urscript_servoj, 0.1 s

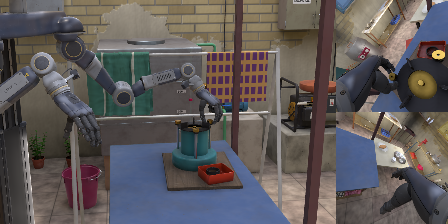R joints 54 57 -66 120 40 -98 40, 462 -203 332, 0 0 -100, 100 0 0, 96, tips 15 -12 123, 21 106 124, 4 106 125, -13 107 122, -28 104 102. L joints 53 49 -16 56 32 -73 -35, 543 562 201, -1 0 -100, -99 -10 1, 31, tips 15 -24 124, 24 -70 125, 6 -70 125, -9 -40 65, -21 -39 59. Torso joints 714. Base. Camera 1268 -1162 735, -46 85 -26, 88 48 -1
servoj([0.9449, 0.9869, -1.1505, 2.0909, 0.6901, -1.7168, 0.7063]) # right
rq_move(0) # right
set_thumb([0.015, -0.012, 0.123]) # right
set_index([0.021, 0.106, 0.124]) # right
set_middle([0.004, 0.106, 0.125]) # right
set_ring([-0.013, 0.107, 0.122]) # right
set_little([-0.028, 0.104, 0.102]) # right
servoj([0.9256, 0.8505, -0.2735, 0.9769, 0.5616, -1.2661, -0.6040]) # left
rq_move(174) # left
set_thumb([0.015, -0.024, 0.124]) # left
set_index([0.024, -0.070, 0.125]) # left
set_middle([0.006, -0.070, 0.125]) # left
set_ring([-0.009, -0.040, 0.065]) # left
set_little([-0.021, -0.039, 0.059]) # left
set_torso([0.714])
set_base([0.000, 0.000, 0.0000])

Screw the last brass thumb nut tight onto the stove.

servoj([0.9439, 0.9869, -1.1511, 2.0884, 0.6894, -1.7151, 0.7058]) # right
servoj([0.8504, 0.7665, -0.2778, 1.1204, 0.2084, -1.2237, -0.0176]) # left
set_thumb([0.015, -0.025, 0.124]) # left
set_middle([0.006, -0.069, 0.125]) # left
set_ring([-0.010, -0.040, 0.065]) # left
set_little([-0.021, -0.039, 0.060]) # left
